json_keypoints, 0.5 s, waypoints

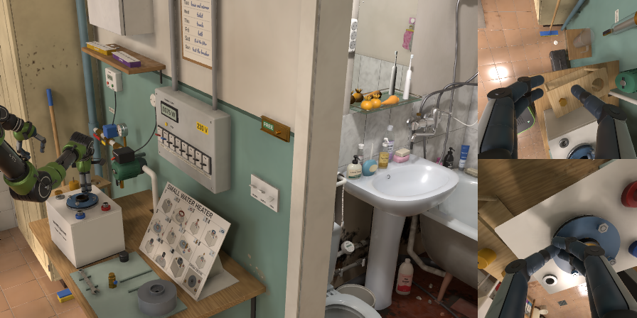R 593 126 237, -1 -1 -100, -50 -87 2, 0, tips 0 -4 142, 12 1 143, -12 6 145. L 550 440 321, 31 14 -94, 87 -44 22, 42, tips 0 30 146, 12 -28 146, -12 -29 147. Base. Camera -408 -1610 1207, 68 62 -40, 67 -74 1
{"right": {"points": [594.1, 127.5, 357.3, 597.8, 134.8, 237.2, 587.8, 117.5, 237.5], "thumb": [0.0, -4.5, 142.0], "index": [11.5, 0.8, 143.4], "middle": [-11.5, 6.2, 144.9]}, "left": {"points": [512.7, 422.8, 434.0, 577.1, 426.3, 328.2, 523.5, 453.3, 314.5], "thumb": [0.0, 30.0, 145.6], "index": [11.5, -28.5, 146.4], "middle": [-11.5, -28.9, 146.6]}, "base": [0.0, 0.0, 0.000]}

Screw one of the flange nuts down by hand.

{"right": {"points": [592.4, 126.3, 358.9, 600.8, 141.1, 238.8, 583.5, 111.7, 238.9], "thumb": [0.0, -15.3, 145.3], "index": [11.5, 16.5, 147.4], "middle": [-11.5, 14.8, 146.4]}, "left": {"points": [512.5, 422.6, 434.2, 577.0, 426.1, 328.5, 523.0, 453.4, 314.6], "thumb": [0.0, 29.9, 145.0], "index": [11.5, -28.7, 146.4], "middle": [-11.5, -29.0, 146.7]}, "base": [-0.1, -0.2, 0.000]}
